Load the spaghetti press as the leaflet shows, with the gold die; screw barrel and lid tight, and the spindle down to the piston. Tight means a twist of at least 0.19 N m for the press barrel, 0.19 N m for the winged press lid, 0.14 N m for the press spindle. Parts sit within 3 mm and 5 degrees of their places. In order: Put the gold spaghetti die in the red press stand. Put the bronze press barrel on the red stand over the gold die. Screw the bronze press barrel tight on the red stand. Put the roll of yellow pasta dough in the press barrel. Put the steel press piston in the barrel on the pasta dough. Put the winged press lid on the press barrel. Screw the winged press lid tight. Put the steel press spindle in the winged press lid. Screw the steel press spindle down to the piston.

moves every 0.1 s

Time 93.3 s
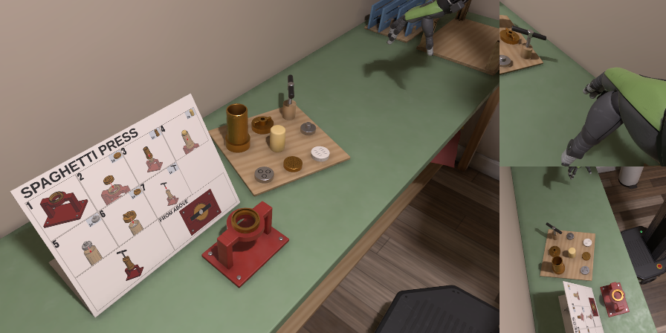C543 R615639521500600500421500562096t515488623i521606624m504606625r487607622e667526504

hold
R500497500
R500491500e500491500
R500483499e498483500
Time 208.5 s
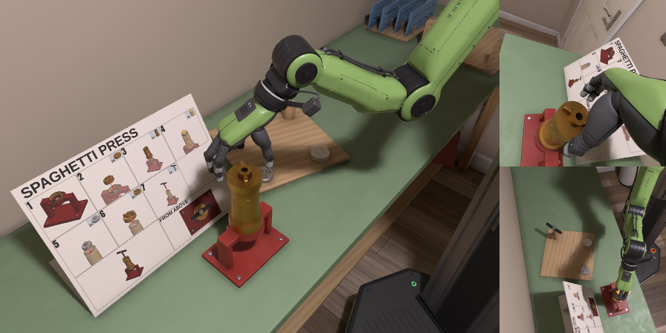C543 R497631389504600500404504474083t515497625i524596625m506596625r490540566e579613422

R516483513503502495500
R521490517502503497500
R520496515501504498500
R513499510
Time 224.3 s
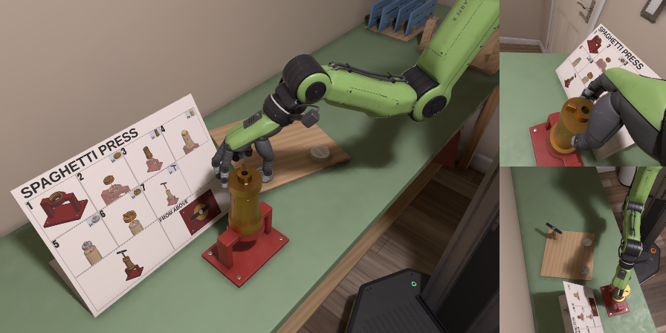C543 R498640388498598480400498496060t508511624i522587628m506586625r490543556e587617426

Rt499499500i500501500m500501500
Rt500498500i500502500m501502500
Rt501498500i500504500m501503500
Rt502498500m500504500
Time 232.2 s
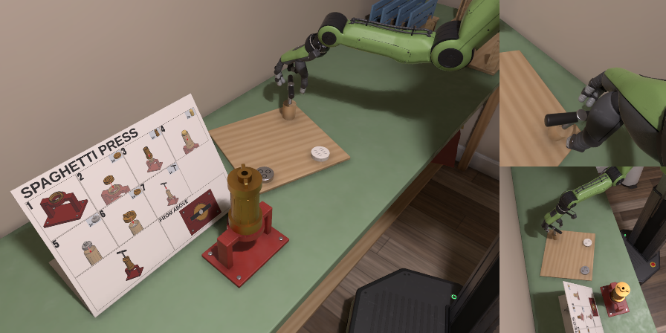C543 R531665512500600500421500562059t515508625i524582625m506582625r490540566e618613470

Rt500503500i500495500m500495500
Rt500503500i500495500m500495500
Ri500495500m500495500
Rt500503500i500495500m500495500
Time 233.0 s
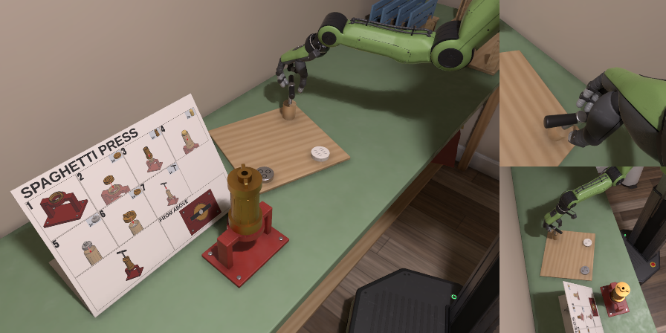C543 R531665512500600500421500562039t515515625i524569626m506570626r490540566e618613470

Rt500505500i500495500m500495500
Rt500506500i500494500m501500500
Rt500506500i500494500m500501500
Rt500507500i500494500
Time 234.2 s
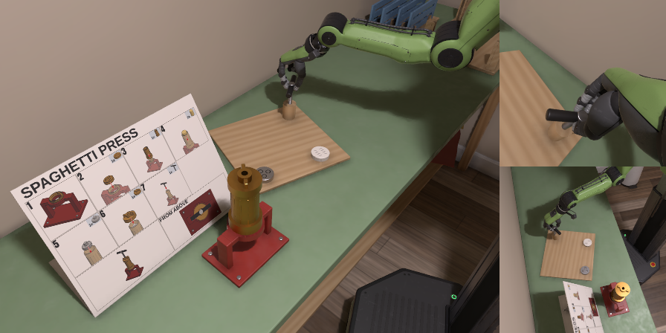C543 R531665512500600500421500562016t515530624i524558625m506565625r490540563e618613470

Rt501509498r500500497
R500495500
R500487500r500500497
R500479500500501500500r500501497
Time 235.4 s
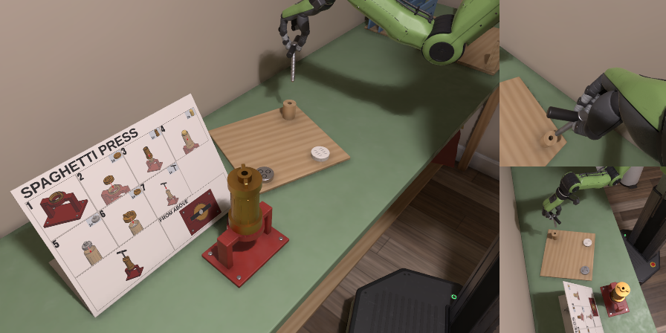C543 R530628507501600500421500561014t515531624i524557626m506564624r490543556e614611472

R497441473499493499500
R498445475499493499500t502513496i498490496m500496498
R500452479500494500500
R500463483500495501500
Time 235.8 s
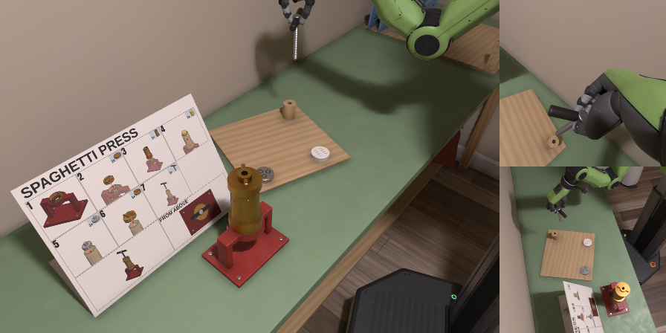C543 R529608498501600500416501555014t515531624i524557625m506563624r490543556e603606471

R500474488500496501500
R500484493
R500494496
hold
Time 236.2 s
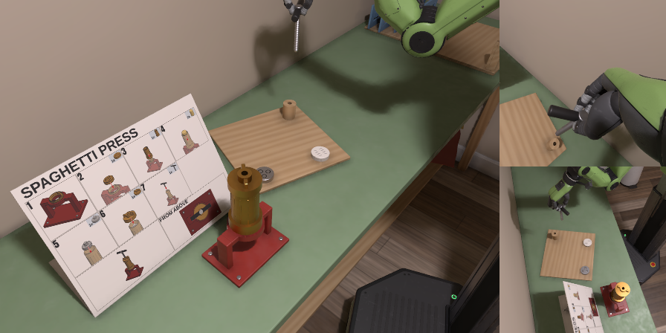C543 R529601494500600500414500552014t515531624i524557625m506563624r490543556e600604470

hold
hold
B500500502
B500500511
B500500524
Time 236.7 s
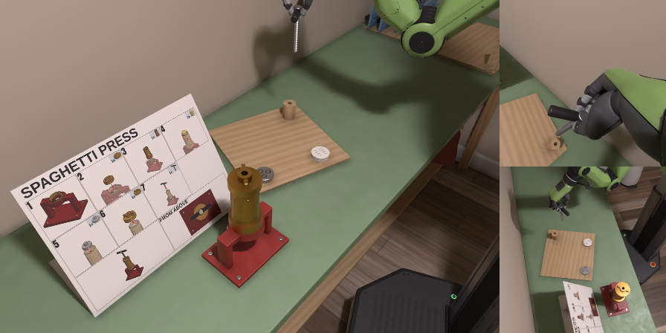C543 R528601493500600500414500551014t515531624i524557625m506563624r490543556e599604469

R499499499 B500500536
B500500547
R499499498 B500500557
B500500565
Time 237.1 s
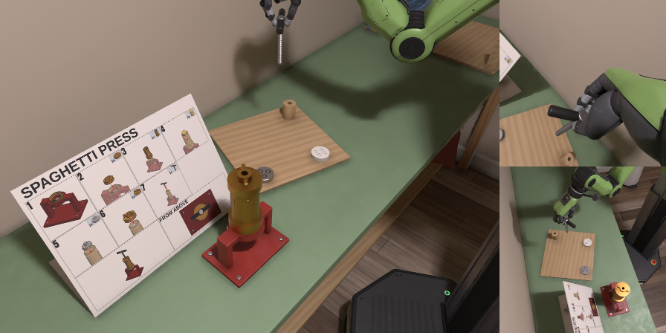C543 R516601476500600500408500538014t515531624i524557625m506563624r490543556e589604462

R500499499500500500500 B500500570
B500500574
R500499499 B500500577
Rt503514496i498490497m499497499 B500500577
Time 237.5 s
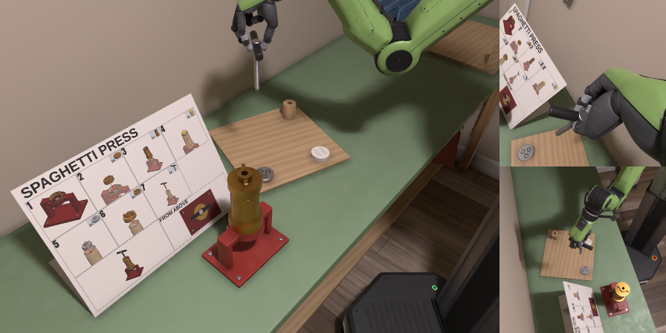C543 R503601450500600500402500520014t515531624i524557625m506563624r490543556e576604448

B500500574
B500500570
B500500564
B500500555
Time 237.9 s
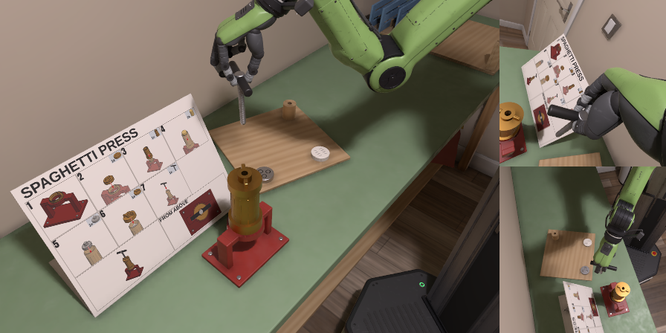C543 R495601414500600500400500496014t515531624i524557626m506563624r490543556e567604432

B500500546
R501499501 B500500534
B500500523
B500500510
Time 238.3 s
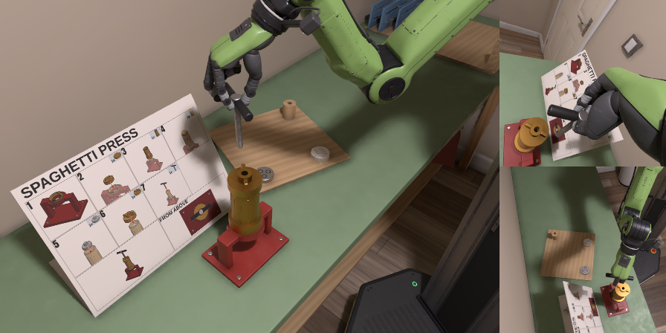C543 R494601397500600500401500485014t515531624i524557626m506563624r490543556e564604423

R500499501
hold
hold
hold
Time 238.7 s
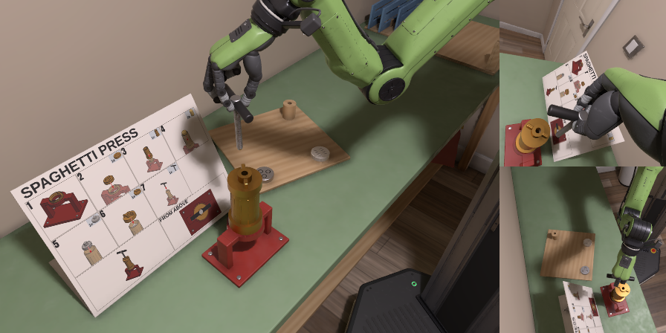C543 R494601397500600500401500484014t515531624i524557626m506563624r490543556e564604423

hold
R502500495499498501500
R505500491499497501500
R507500486498496502500
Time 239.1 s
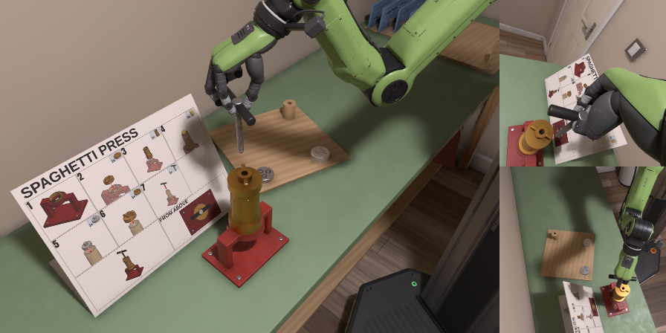C543 R495601394499600499402499481014t515531624i524557626m506563624r490543556e565605422

R508502483497495502500
R507506484498495501500
R504510488499495501500
R502511493
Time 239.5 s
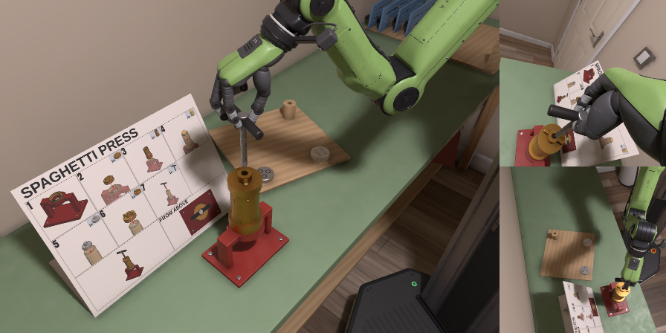C543 R497604388497600496403496475014t515531624i524557626m506563624r490543556e569607418

R501509498
hold
hold
Rt502513496i498489495
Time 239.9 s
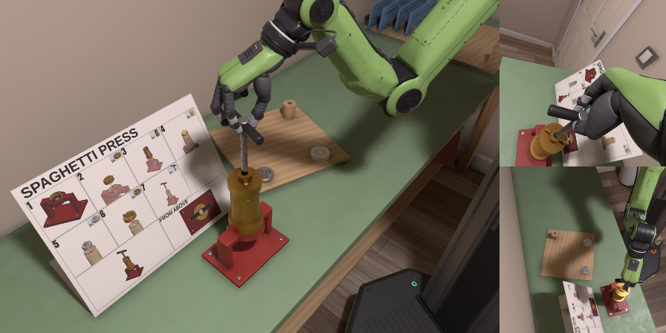C543 R497606388497600496403496474014t515531624i524557626m506563624r490543556e571608418

hold
hold
R500500500
hold
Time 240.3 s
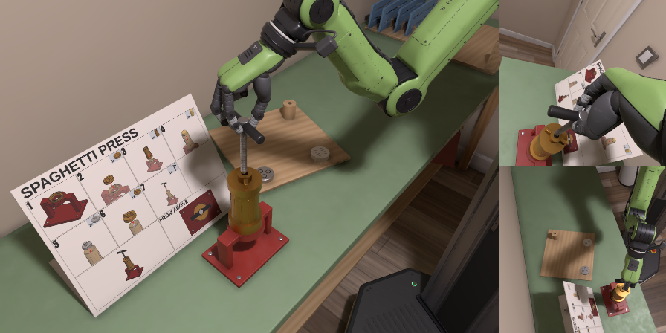C543 R497606388497600496403496474014t515531624i524556625m506563624r490543556e571608418

R500502500
R500503499
R500503500
R500503500
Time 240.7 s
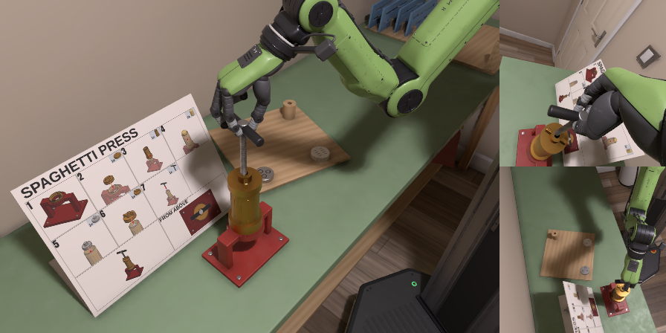C543 R497607388497600496403496474014t515531624i524556625m506563624r490543556e571609419

R500503500
R501504500
hold
hold
hold
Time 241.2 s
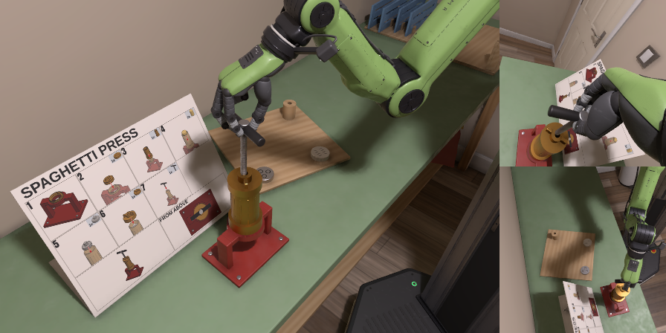C543 R497608388497600496403496474013t515531624i524556625m506563624r490543556e572609419

R499501498502498499500
R500499497503496499500
R500498497503495499500
R500498497503495499500
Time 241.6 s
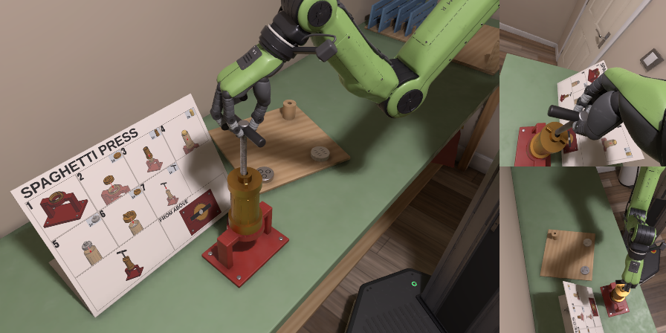C543 R497607387498600499405498470013t515531624i524556625m506563624r490543556e571608417

R500497499502497499500t503514496m500498500
R500497501502498500500
R501499501501499500500
R501502501
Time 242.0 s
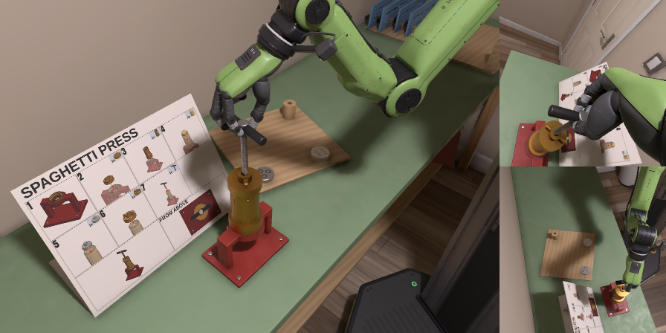C543 R497607387499600502406499466014t515531624i524556625m506564625r490543556e570607417

R501503501
R500503500
R500503500
hold
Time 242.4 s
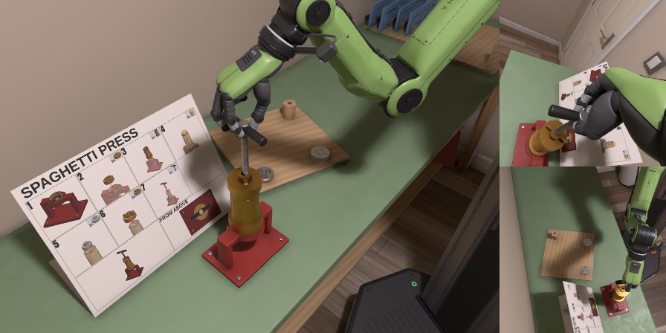C543 R498607387499600502406499466013t515531624i524556625m506563625r490543556e570608417

hold
R500501500
R500499500
R500498499501499500500
R500496499501498501500
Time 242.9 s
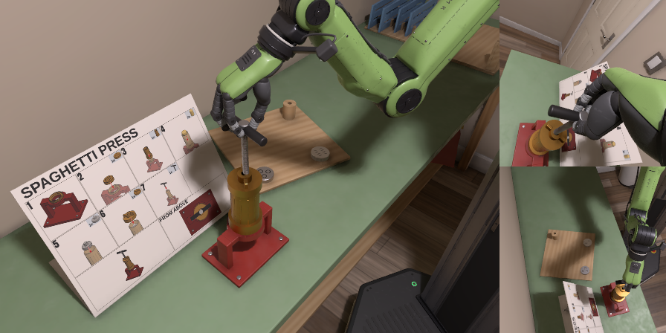C543 R498607387499600502406500466014t515531624i524556625m506563625r490543556e570607417

R501494499501498501500
R502492499501498501500
R502490498501497501500
R501489498501497501500t504514497m500497499
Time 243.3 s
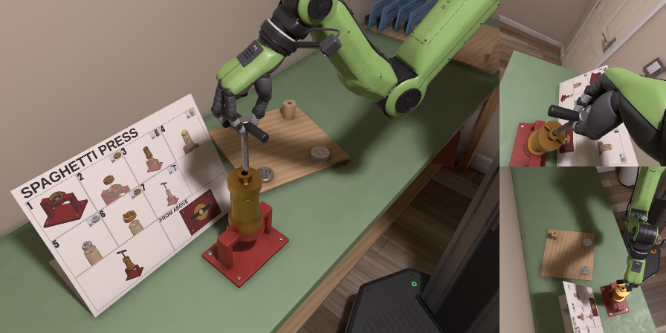C543 R498604387497600503407499462014t515531624i524556625m506563625r490543556e569607416

R499492500501499501500
R497497502
R498504502
R500509501
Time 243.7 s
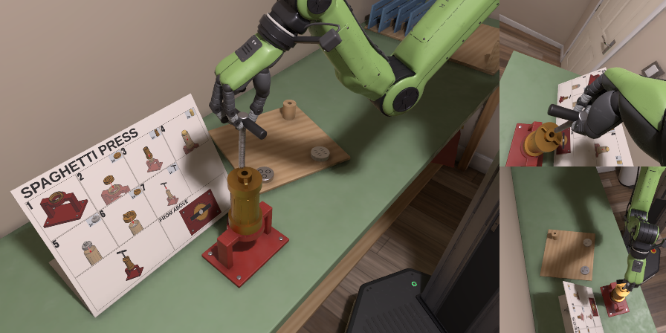C543 R497603387496600504408498462014t516531625i524556625m506563625r490543556e568606416

R501510501
R500507500
R500505500
R500504500
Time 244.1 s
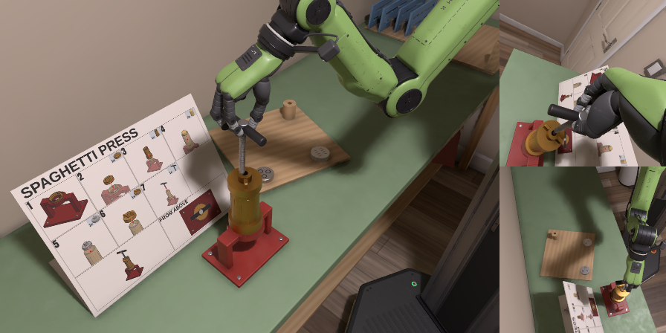C543 R497607387496600504408498462014t516531625i524556625m506563625r490543556e570608417

R500504500
R500504500
R500504500
R500504500
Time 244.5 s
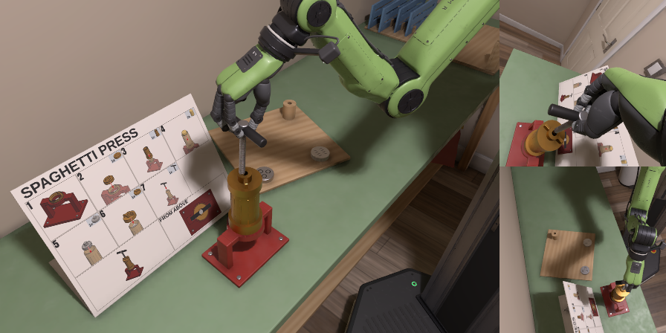C543 R497607387496600504408498462013t516531625i524556625m506563624r490543556e570608417

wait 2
R500502500
R500500500
R499498500500500499500
R498496500
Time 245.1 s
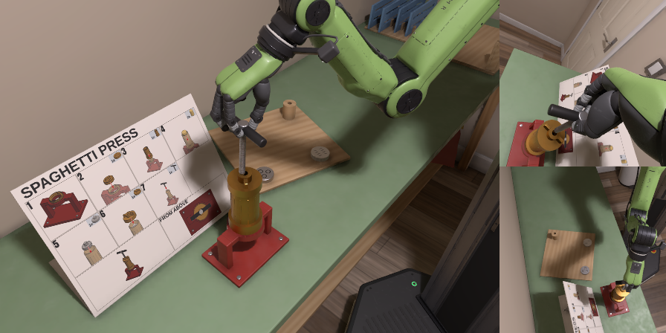C543 R497607387497600504408499462014t516531625i524556625m506563625r490543556e570608417

R498494500501500498500
R499492499
R499490499501500498500
R499488499
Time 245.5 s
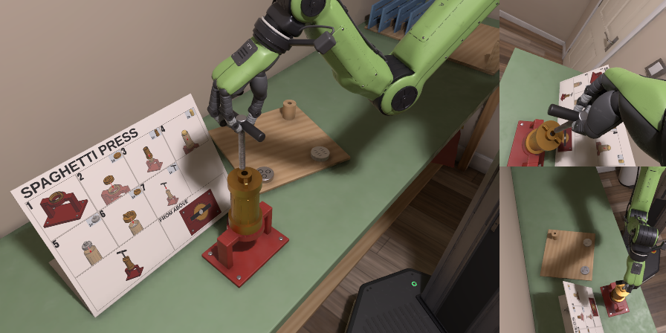C543 R496604387500600506408502462014t516531625i524556625m506563625r490543556e567605415

R501492500500500499500
R503497501t502515495i497490497
R503504501
R502508501500500500500
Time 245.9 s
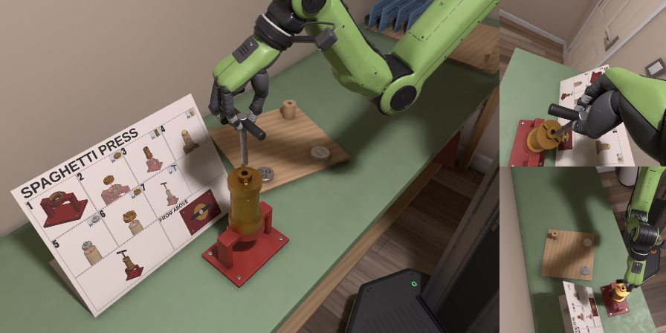C543 R497604387500600506408503462013t516532624i523557626m506563625r490543556e566605415

R501509500
R500508500
R500506500
R500504500
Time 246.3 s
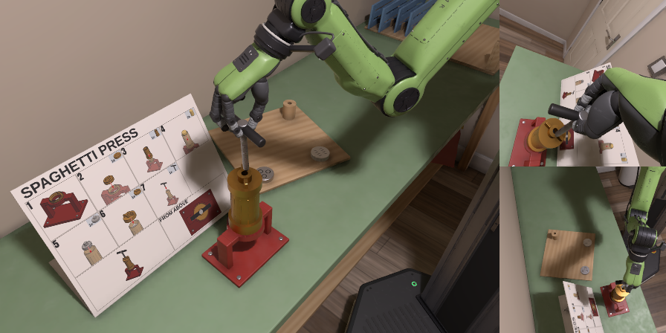C543 R497607387500600506408503462013t516532624i523557626m506563625r490543556e568606416

R500503500
R500504500
Rt502513496i498488495
hold
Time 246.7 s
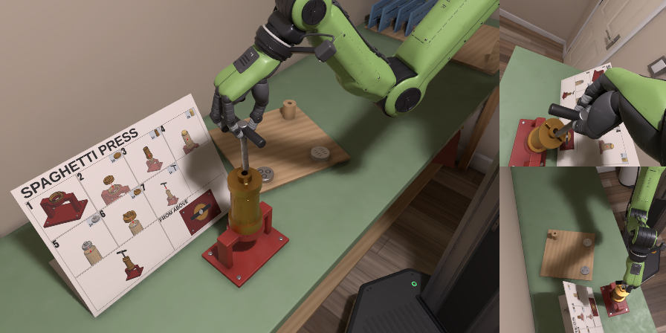C543 R497608387500600506408502462013t515531624i523556626m506563625r490543556e569607416

hold
R500501501
R501499501500501500500
R501497501499502500500
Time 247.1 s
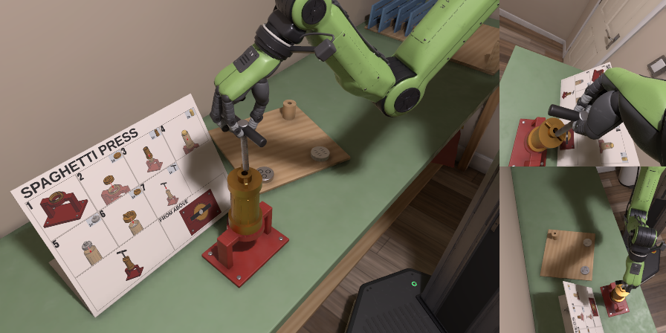C543 R497607387500600505407502463013t515531624i524556625m506563625r490543556e569607416

R501495502498503501500
R502491503497504502500
R503489504496506503500
R503488504496505502500
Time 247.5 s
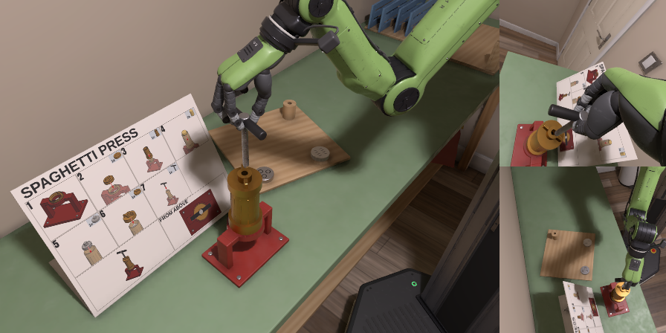C543 R498604389497600500405498469013t515531624i524556625m506563625r490543556e569607418

R502489502498503502500
R499494497499500501500
R497500494
R498506495500499500500
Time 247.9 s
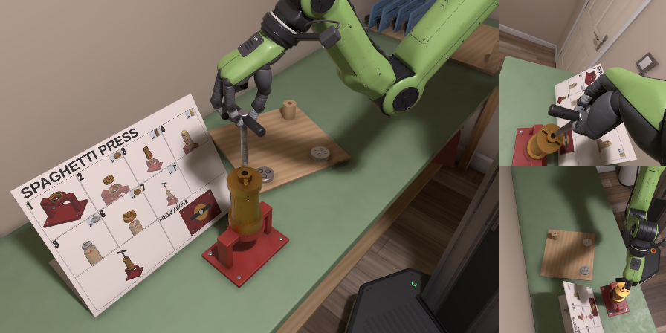C543 R497602388496600499405496470013t515531624i524556625m506563625r490543556e568607417

R500509498
R501510500
R501507500
R500505500
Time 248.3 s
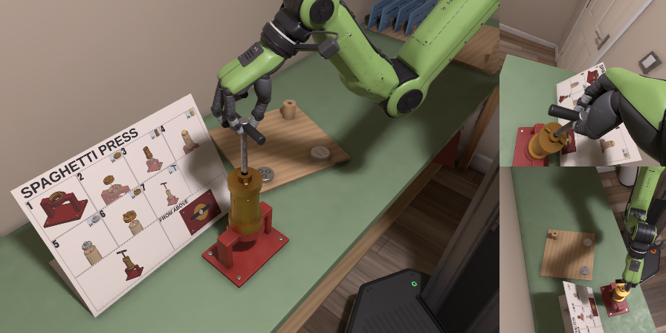C543 R497606387496600499405496469013t515531624i524556625m506563625r490543556e571608418

R500504499
R500504500
R501504500
hold
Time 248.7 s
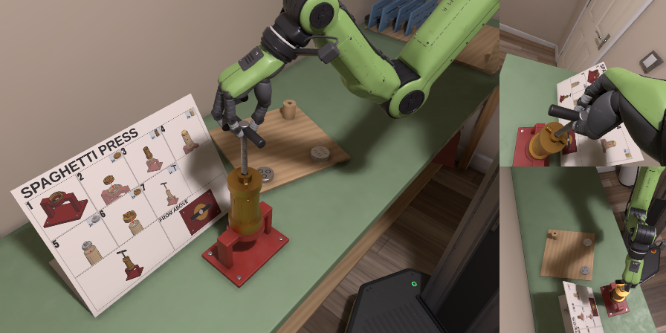C543 R498608387496600499405496469013t515531624i524556625m506563625r490543556e572609418

hold
Rt502510497i499492497m500498499
R500502500t501503499i500497499m500499500
Rt500499500i500501500m500501500
Rt500498500i499502500m500502500
Rt500497500i500503500m500504500
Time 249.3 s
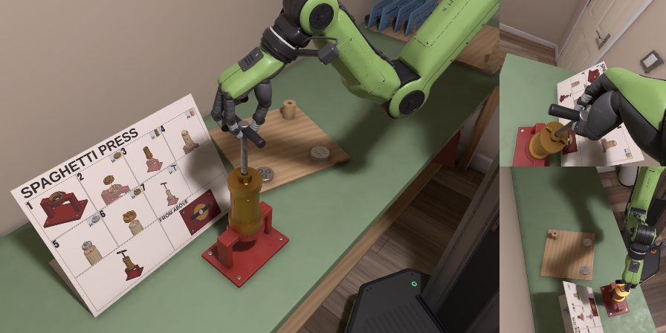C543 R498608387496600499405496469016t515529624i524558626m506564625r490543556e572609418

Rt500496500i500504500m500505500
Rt500489500i500517499m500512500r500498504
Rt500491500i500516500m500509500r500499505
Rm500505501r500499505
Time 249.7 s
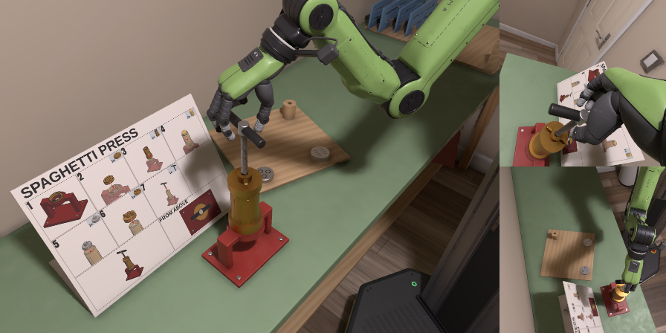C543 R497608387496600499405496469040t515520624i524574625m506575625r490541560e572609418

Rr500499506
hold
hold
R500499500r500500502
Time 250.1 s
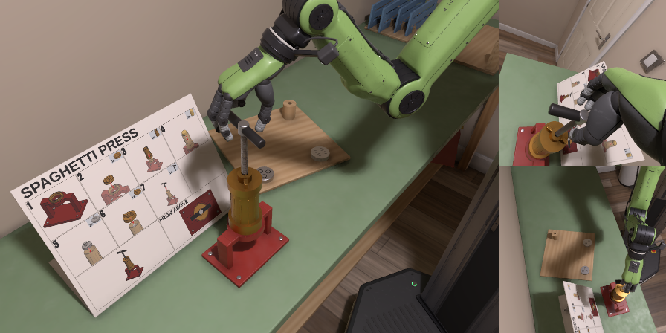C543 R497608387496600499405496469042t515518624i524576626m506575626r490540565e572609418

R500494500499500502500r500500501
R500488500498500505500
R497484499497500509500
R493483499497500511500
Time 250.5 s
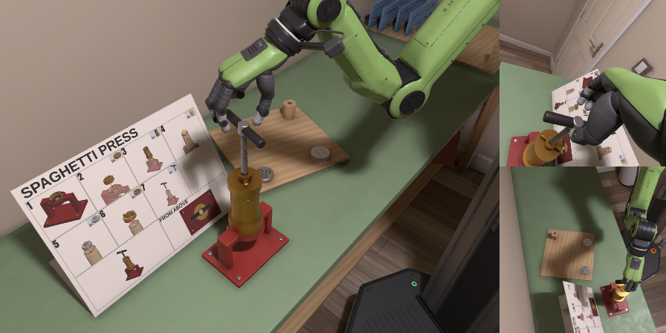C543 R497604387489599496405488470042t515518624i524576626m506575626r490540566e572609418

R486490497498500508500
R481497496499500504500
R486500497
R495500498
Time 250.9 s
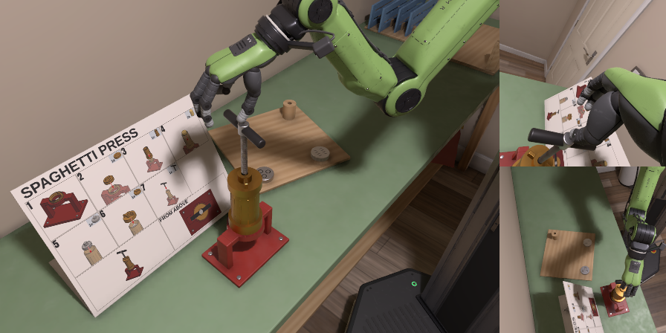C543 R490601386481598494407480470042t515518624i524576626m506575626r490540566e570608418

hold
hold
hold
hold
R499500500
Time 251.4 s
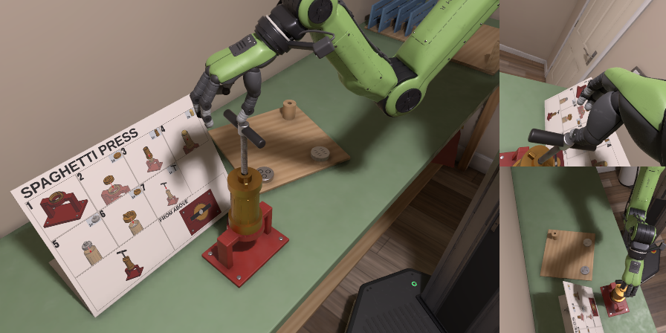C543 R490601386481598494407480470042t515518624i524576626m506575626r490540566e570608418

R499500499
hold
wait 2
Rt503502501i500504500m500501500
Rt528516498i501519499m500512502r500499507
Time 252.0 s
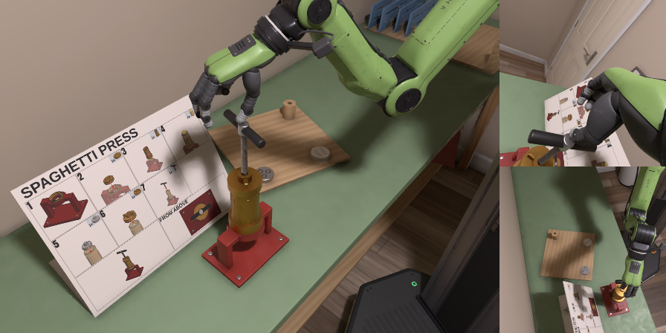C543 R490601385481598494407480470042t515519624i524576626m506575626r490540566e570608418

Rt549537486i502540492m500534502r499508533
Rt549556469i502558476m499563487r495550553
Rt522564457i502547474m498561477r493594531
Rt494552462i500522483m498535481r494595497
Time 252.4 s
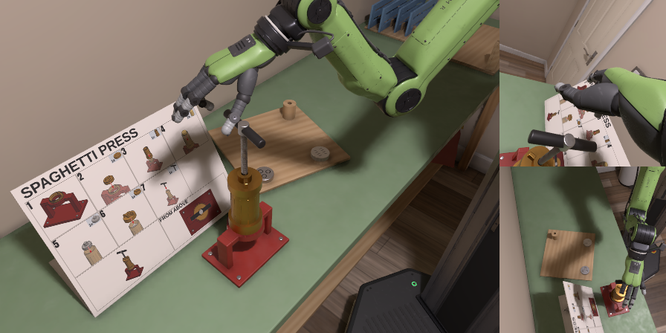C543 R490601385481598494407480470047t574573596i527635606m505636617r486587621e570608418

Rt483531478i500506494m499512491r496558477
Rt491510492i498497503m500500499
Rt496495504i493477518m499481511r500499501
Rt495479512i490445527m499429514r502451521
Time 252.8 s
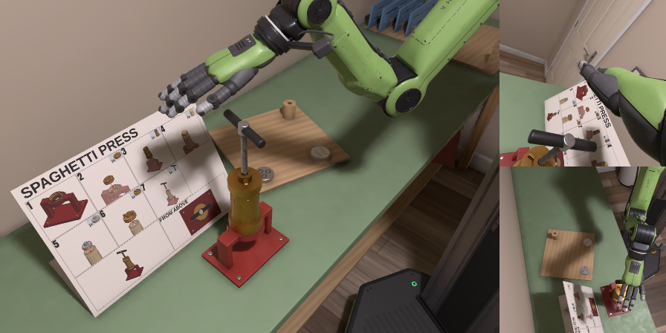C543 R490601385481598494407480470022t559601576i524634607m504642612r482643600e570608418

Rt484466513i493422520m501404480r506408503
Rt472457503i497436507m503425458r507408464
Rt472462495i500463498m502466454r505448446
Rt481476493i501488498r502486463
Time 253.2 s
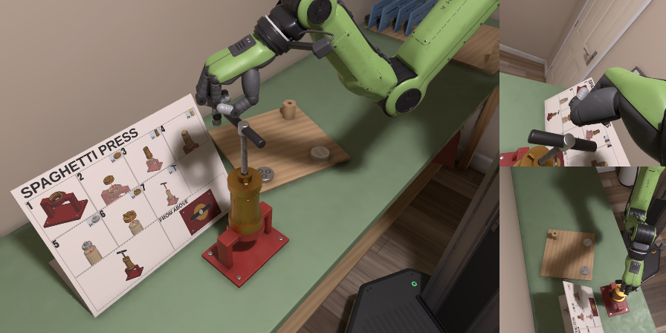C543 R490601385481598494407480470000t533557585i516556627m506546583r490541579e570608418

Rt489489495i500497499m500499492
Rt496497498i500497499m500500498
R500504500t498498499i500496499r500500499
R500511500t498498499i500498499
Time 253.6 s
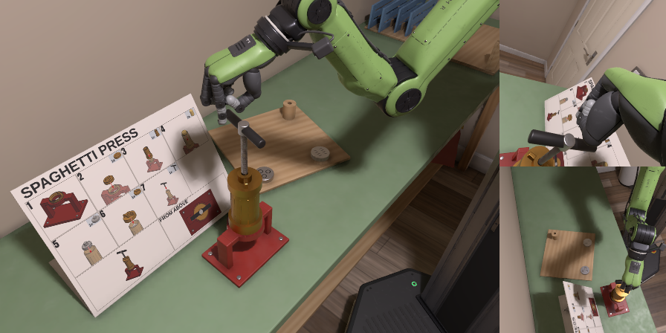C543 R490602385481598494407480470000t523545581i517550625m506544575r490540566e570608418

R501516500i500498500
R501516500t499499500
R500512502500501500500
R498506506500502500500
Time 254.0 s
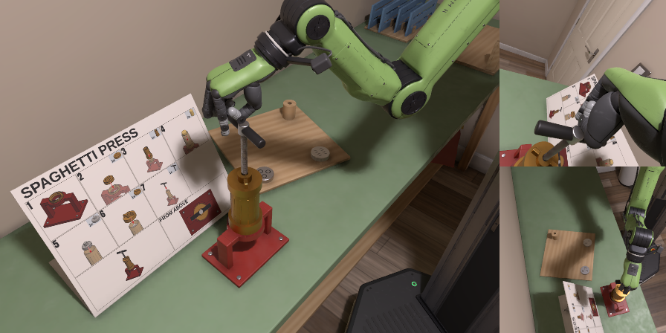C543 R490608386481598494407480470000t521544580i517547624m506544575r490540566e574610420

R498501510500503500500
R500499513500504500500
R503499515500505500500
R506500515500505500500
